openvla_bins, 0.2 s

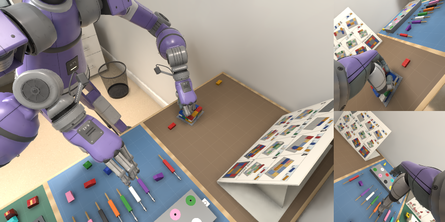R -124 116 478, 4 66 75, 85 37 -37, 96, tips 15 -12 123, 21 106 124, 4 106 125, -13 107 122. L 68 3 823, 3 66 75, -37 -69 63, 5, tips 18 -32 106, 18 -61 108, 6 -43 74, -10 -40 66. Base. Camera 655, -4 -66 -75

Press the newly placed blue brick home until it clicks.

128 128 128 128 128 128 255 128 128 128 128 128 128 128 128 128 128 128 128 128 127 128 125 76 71 4 128 127 128 128 129 128 128 128 129 127 128 128 128 128 128
